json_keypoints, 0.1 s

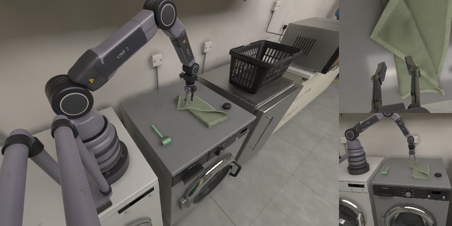R 507 58 79, 9 2 -100, 99 12 9, 37. Camera 28 -431 575, 43 62 -66, 82 -57 0
{"arm": {"points": [496.8, 56.2, 198.4, 478.8, 54.8, 76.3, 535.6, 61.9, 81.4]}}

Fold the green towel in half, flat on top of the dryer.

{"arm": {"points": [482.9, 75.9, 189.2, 464.6, 72.0, 67.2, 520.5, 84.3, 72.0]}}
